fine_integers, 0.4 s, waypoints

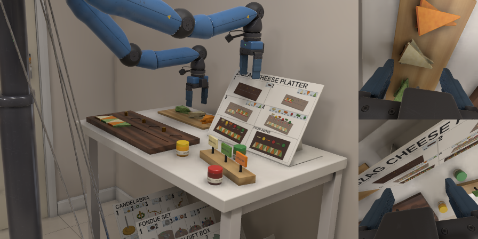R 716 -44 272, 0 0 -100, 0 -100 0, 94. L 634 299 85, 0 0 -100, -91 -42 0, 85. Base. Camera -23 -1486 520, 30 92 -26, 95 -30 2
71644,-4401,27158,31416,-2,2,9400,63411,29926,8519,26423,-16972,-75,8489,0,0,0

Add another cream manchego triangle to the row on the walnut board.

71623,-4387,27177,31417,-2,8,9400,63614,29874,4434,23057,-21392,-50,8489,1,14,3
